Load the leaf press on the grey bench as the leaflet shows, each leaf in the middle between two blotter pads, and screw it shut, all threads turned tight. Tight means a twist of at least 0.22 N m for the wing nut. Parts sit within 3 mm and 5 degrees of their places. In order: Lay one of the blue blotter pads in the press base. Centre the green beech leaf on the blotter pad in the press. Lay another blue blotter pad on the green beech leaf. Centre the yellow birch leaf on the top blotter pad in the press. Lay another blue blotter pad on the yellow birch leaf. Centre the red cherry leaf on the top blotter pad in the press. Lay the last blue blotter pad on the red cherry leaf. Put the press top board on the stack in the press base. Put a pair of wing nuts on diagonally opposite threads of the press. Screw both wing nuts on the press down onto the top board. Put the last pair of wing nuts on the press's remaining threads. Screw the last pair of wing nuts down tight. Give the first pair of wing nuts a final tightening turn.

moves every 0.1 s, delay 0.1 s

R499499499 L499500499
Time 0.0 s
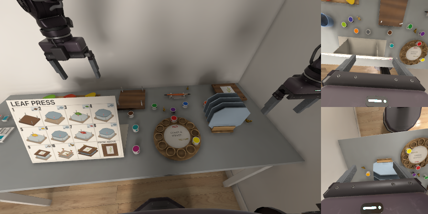C547 R605582320500600500400500493110e607498244 L427565347500600500600500506110e414497272

R499497499 L499497498
R499491499e499492503 L499492498e502493502
R500484498e500484503 L500484498e501485503
R500478498e500479503 L500478498e502480503
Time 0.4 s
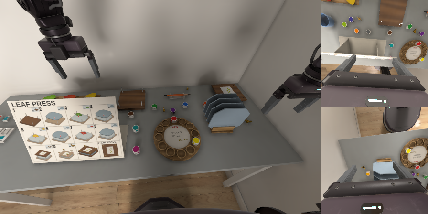C547 R605582320500600500400500493110e607497244 L427565346500600500600500507110e414497271

R499473498e498477503 L499474498e505479503
R499473499e497477503 L499475499e505479503
R499478499e499479503 L499478499e503480503
R499480499e499479503 L499479499e502481503
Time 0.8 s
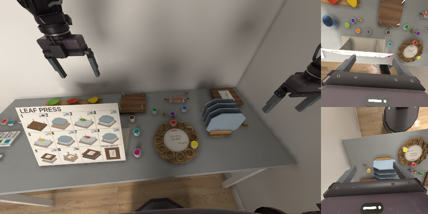C547 R605580320500600500400500493110e607497244 L427563346500600500600500506110e415497272

R499480499e499480503 L499480499e502481503
R499480498e500480503 L499481499e502481503
R499480498e500480503 L499481498e501481503
R500479498e500479503 L499480498e501481502
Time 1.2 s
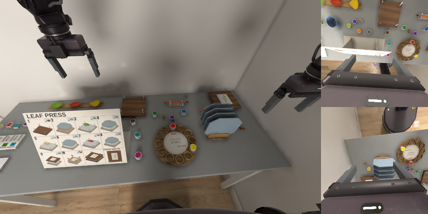C547 R605581320500600500400500493110e607498244 L427564347500600500600500507110e415498272

R500482498e501481504 L499482498e500482503
R499488499e502485504 L499489498e499486503
hold
L499500499
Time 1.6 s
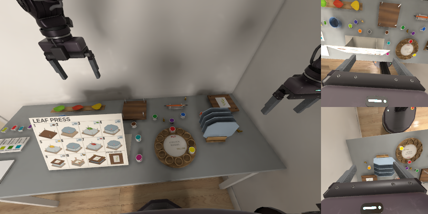C547 R605582320500600500400500494110e607498244 L427565346500600500600500506110e414498272

hold
hold
hold
R504505495503497501500
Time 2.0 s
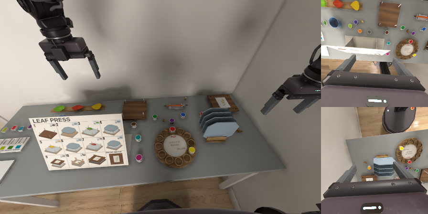C547 R605582320500600500400500493110e607498244 L427565347500600500600500506110e414497271

R510512491506494502460
R518522487511489503460
R523530484514486503460e521528460
R524536484515484503500e515526460
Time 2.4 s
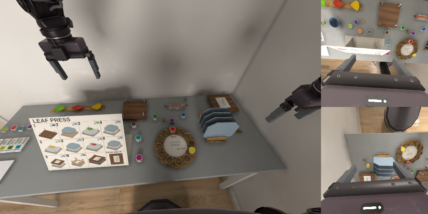C547 R610588317497600509401498484110e614504235 L427565346500600500600500506110e414497271

R524538486516483502500e508521465
R523543492516482501460
R520546500515481499460
R510544516514481497460
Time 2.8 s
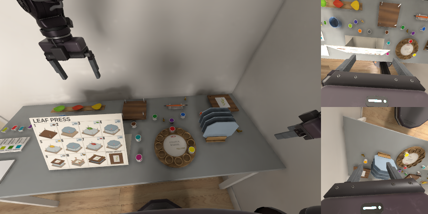C547 R622608313486594532411502455063e618514220 L427565347500600500600500507110e414498272

R500539531512481495470
R487527543509481493500
R477514551507481492500
R472504551504482491500
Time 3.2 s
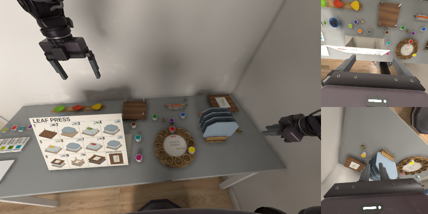C547 R621622326482589542426516435025e625525228 L427565347500600500600500506110e414498272

R471499547501483490500
R475496538499486491500
R481496529498490493500e499580539
R484496524497491494500e489568543
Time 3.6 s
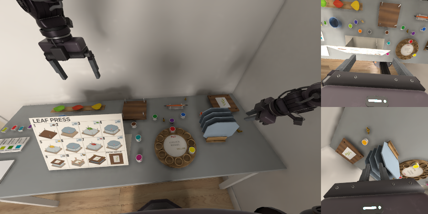C547 R610623347483590540448526419025e631548245 L427565347500600500600500506110e414497271

R481494524496489494500e482545550
R480494522495490494500e482519547
R482494520496491494500e485496542
R485494517496492494500e487484536
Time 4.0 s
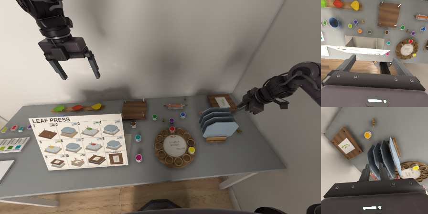C547 R601621359486594531465525410025e625567264 L427565346500600500600500506110e413497271

R487494517495493495500e486475534
R487493518494492495500e481473537
R485492521493490494500e474468543
R482493523492489494500e463466547 Le504501504
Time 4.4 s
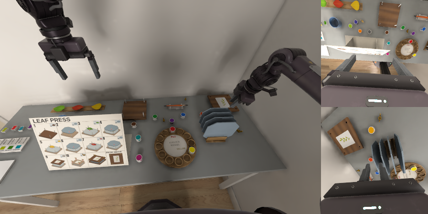C547 R595619367490597521479519404025e619558279 L427565346500600500600500507110e414497271

R482491525491489493500e450465550
R482491523491489493500e440468548
R485492519492491495500e434476542
R488493515493493496500e433489534
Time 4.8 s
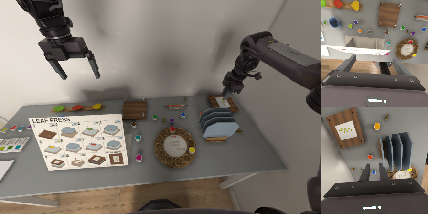C547 R588617377496600508495508400025e599543298 L427565346500600500600500506110e414497271

R492494510496495497500e443500525
R495495505498497498500e458505516
R498497500e476507509
hold
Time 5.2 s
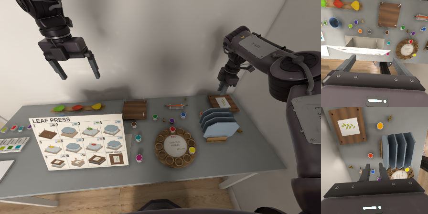C547 R585614383500600500504500400025e578539308 L427565346500600500600500507110e414497270

R500502495500500500500
R500501495
hold
hold
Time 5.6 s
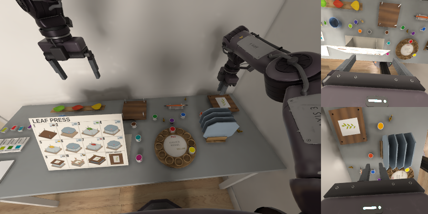C547 R585614383500600500504500400025e576540308 L427565346500600500600500506110e414497270

hold
hold
R500505490
R501511485e525495491
R502517477500500500500
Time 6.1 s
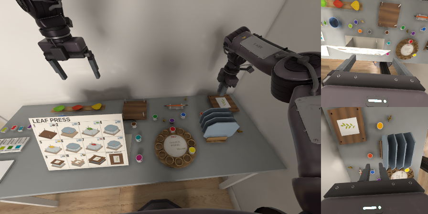C547 R585616381500600500504500400025e579540307 L427565346500600500600500506110e414497270

R501523471
R500526472
R499526477
R498524484
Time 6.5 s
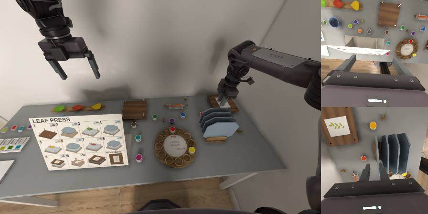C547 R585625372500600500504500400025e596539300 L427565346500600500600500506110e414497271

R498520492
R499514496
R500508497
hold
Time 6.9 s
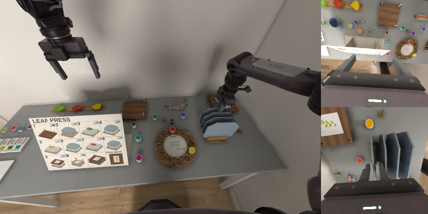C547 R585634368500600500504500400025e600543298 L427565346500600500600500506110e414497271

hold
R499499499500500500475
R499499499
hold
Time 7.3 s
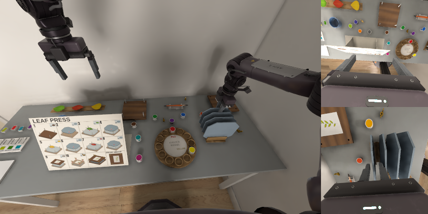C547 R585635368500600500504500400025e600544298 L427565346500600500600500506110e414497271

hold
hold
hold
hold
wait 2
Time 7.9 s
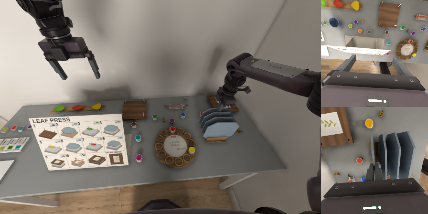C547 R585635368500600500504500400004e600544298 L427565346500600500600500506110e414497271

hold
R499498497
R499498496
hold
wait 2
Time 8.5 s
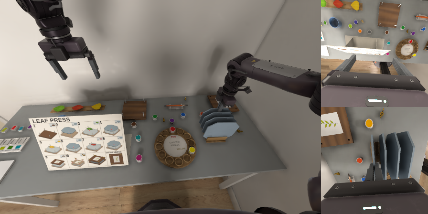C547 R585635368500600501504501400004e601544297 L427565346500600500600500506110e414497271

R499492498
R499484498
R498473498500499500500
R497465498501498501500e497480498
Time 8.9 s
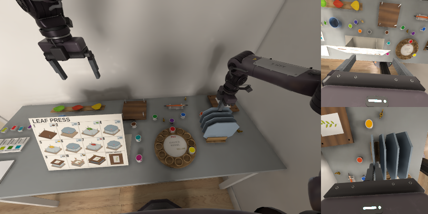C547 R585632368500600500504500400005e600542297 L427565346500600500600500506110e414497270

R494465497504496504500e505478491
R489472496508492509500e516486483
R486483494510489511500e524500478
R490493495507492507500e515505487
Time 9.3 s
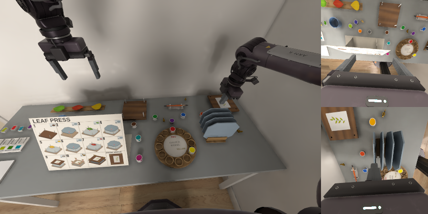C547 R583619367495600504509505401000e605535291 L427565346500600500600500507110e414497271

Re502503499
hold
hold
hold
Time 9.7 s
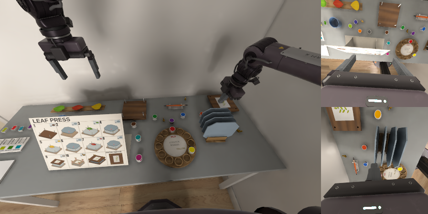C547 R580616367486598512517514402000e609536288 L427565346500600500600500506110e414497271

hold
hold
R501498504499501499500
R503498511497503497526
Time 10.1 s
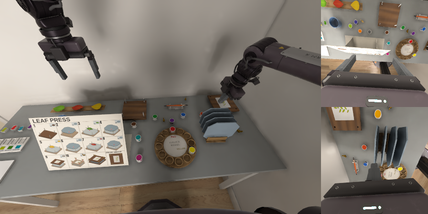C547 R580616366486598511517514402000e610536287 L427565346500600500600500506110e414497271

R505498520495505495500
R507497525494507494500
R507497525494507493500
R506496521495506494500 L499500498
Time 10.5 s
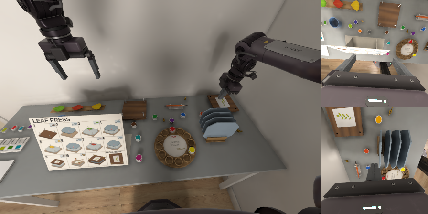C547 R582616375493600505511506401006e597535298 L427565346500600500600500506110e414497271

R504496513497504496500
R502496507500503497500
Re482504507
R501499497
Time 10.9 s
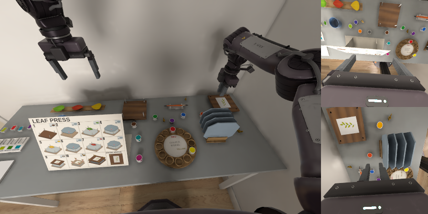C547 R585615382500600500504500400026e580538307 L427565346500600500600500506110e414497270

R500500496500500500500
hold
R499500497
hold
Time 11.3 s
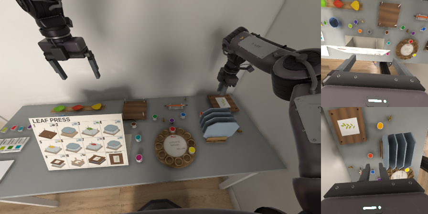C547 R584615383500600500504500400026e578538307 L427565346500600500600500506110e414497271

hold
hold
hold
hold
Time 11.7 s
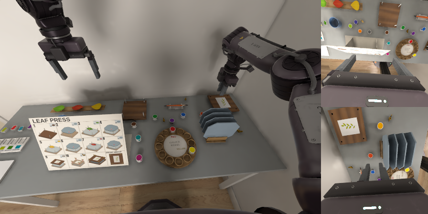C547 R585614383500600500504500400026e578538307 L427565346500600500600500506110e414497271

R499500496
R499500495
hold
R500500495
hold
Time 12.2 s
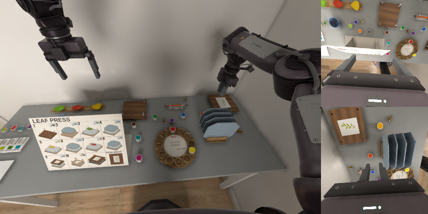C547 R585615382500600500504500400026e579538307 L427565346500600500600500506110e414497271

hold
R500504492
R500510485
R501517477
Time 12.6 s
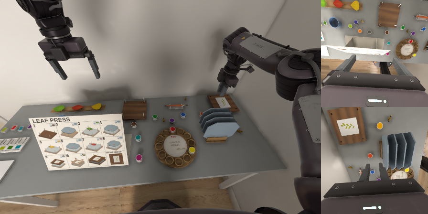C547 R585616381500600500504500400026e581537306 L427565346500600500600500506110e414497270

R501522472e532503485
R501525473500499501500e526505486
R500526477
R499525484
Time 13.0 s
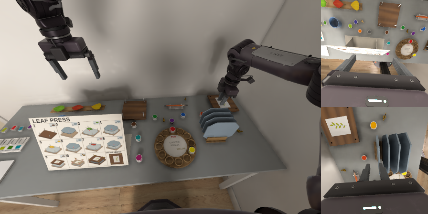C547 R585625372500600500504500400026e596538299 L427565346500600500600500506110e414497271

R499520492
R499513496
R499508498
hold
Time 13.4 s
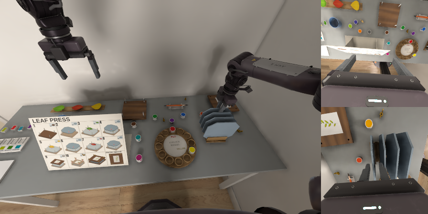C547 R585634367499600500504500400026e600541297 L427565346500600500600500506110e414497271

hold
R499499498500500500474
R499499498
hold
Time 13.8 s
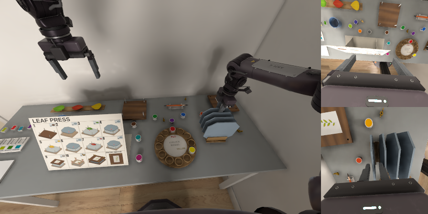C547 R585635368499600500505500400026e600542297 L427565346500600500600500506110e414497271

hold
hold
R500499498
hold
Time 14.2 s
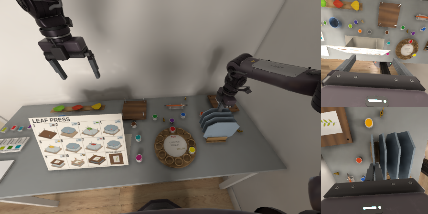C547 R585635368499600500504500400004e600542297 L427565346500600500600500506110e414497271

hold
hold
hold
R500492498
R500484498
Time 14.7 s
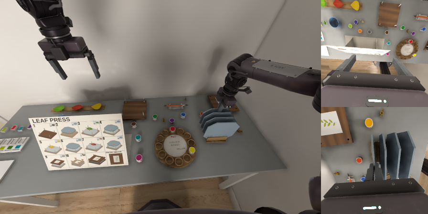C547 R585635368499600501504501400004e600542297 L427565346500600500600500506110e414497271

R499473498
R497466497501499501500
R493465496504495505500
R488471495508491509500
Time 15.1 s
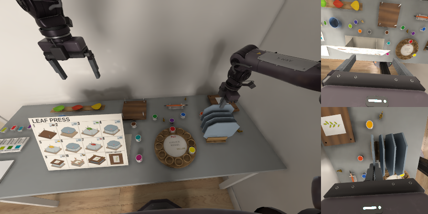C547 R585625367499600501505501400004e601538295 L427565346500600500600500506110e414497270

R482481493513486513500
R476489492517482517500e534508465
R472493491520478518500
R470493489523475518500
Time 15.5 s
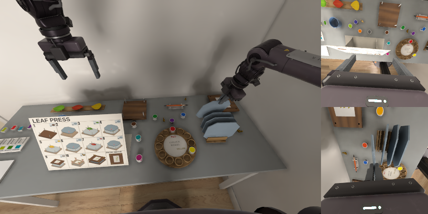C547 R578616365478596516523521405004e615538282 L427565346500600500600500506110e414497271

R467493487525473518500
R464491485525472517500
R461491481525469516500
R457490478525467516500
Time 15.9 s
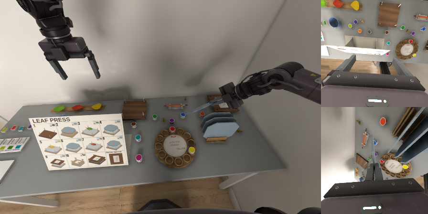C547 R563613360445577532545560434004e625546266 L427565346500600500600500506110e414497271

R454490474522466515500
R452490471518467515500
R453491470513470515500e492499520
R457492472507475513500
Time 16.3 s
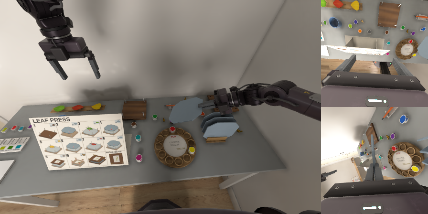C547 R544609349416552518549585483004e626550264 L427565347500600500600500506110e414497271

R467493478503483510500
R478496484501490507500
R490497491
R497498496500499501500
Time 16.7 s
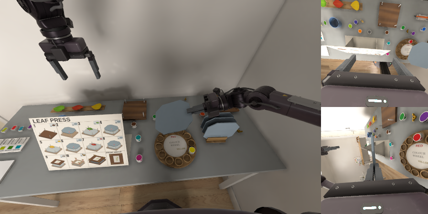C547 R530607340407537496537593501004e624551271 L427566346500600500600500506110e414497271

hold
hold
R500499500
hold
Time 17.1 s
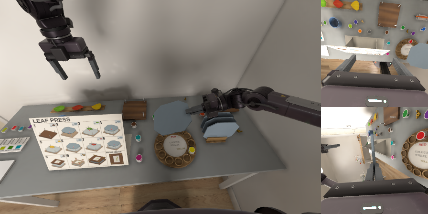C547 R529606339407536495536593502004e623551271 L427565346500600500600500506110e414497271

hold
hold
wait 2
R499499500
R499499501
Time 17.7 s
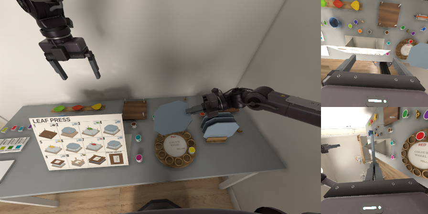C547 R529606339407536495536593502004e623551271 L427565346500600500600500506110e414497271

hold
hold
hold
B501500500
B506501500
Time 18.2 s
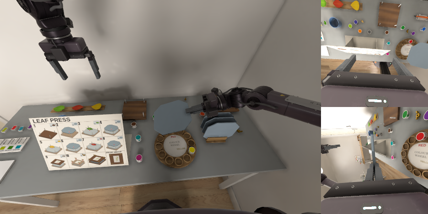C547 R529606340407536495536593502004e623551271 L427566346500600500600500506110e414497271

B514504501
B522506502
B530508502
B536509502
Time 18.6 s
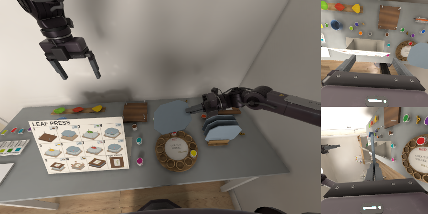C547 R529606341407536495536593502004e622551274 L427565347500600500600500506110e414498273

B541511502
B543511502
B544511502
B544511503
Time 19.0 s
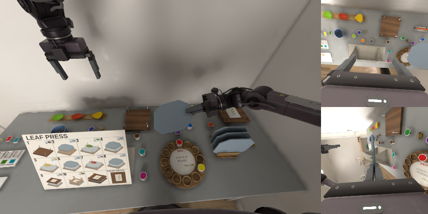C547 R529607340407536495536593501004e624551269 L427566347500600500600500507110e415497269

B542511503
B538510502
B533509502
B527507502
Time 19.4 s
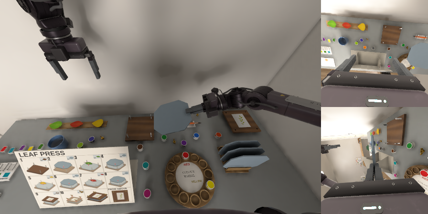C547 R529607340407536495536593501004e624551271 L427566346500600500600500506110e414497270

B519505501
B511503500
hold
hold
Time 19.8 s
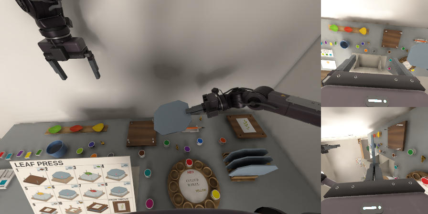C547 R529606339407536495536593501004e624551270 L427566346500600500600500506110e414497269

hold
hold
hold
hold
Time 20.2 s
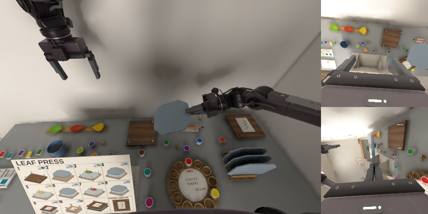C547 R529606340407536495536593502004e623551272 L427565346500600500600500506110e414497272

hold
hold
hold
hold
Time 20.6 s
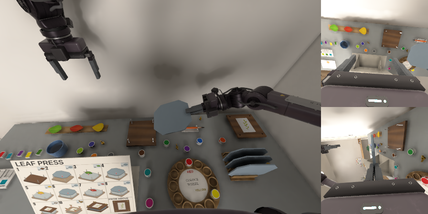C547 R529606340407536495536593501004e623551271 L427566346500600500600500506110e414497271

R494505501
R486512504
R476520508
R468528512
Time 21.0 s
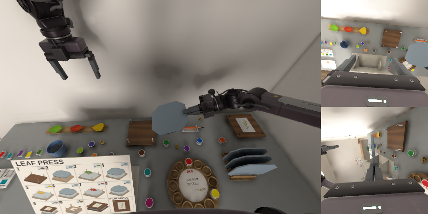C547 R525610341407536495536593502004e622552274 L427565346500600500600500506110e414497271

R461535513
R458538514
R457539515
R458538515
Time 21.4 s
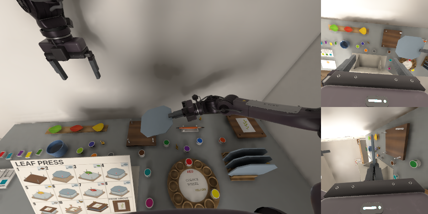C547 R511624347407536494536593501004e611559288 L427566346500600500600500506110e414497271

R460535513
R465532512
R474523509
R484514505
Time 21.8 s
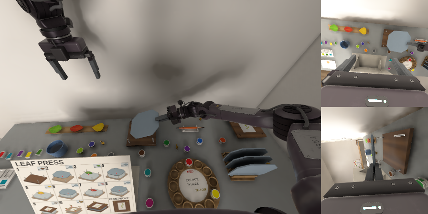C547 R492641353407536494536593501004e596571299 L427566346500600500600500506110e414497271

R494507502
R499501500
hold
hold
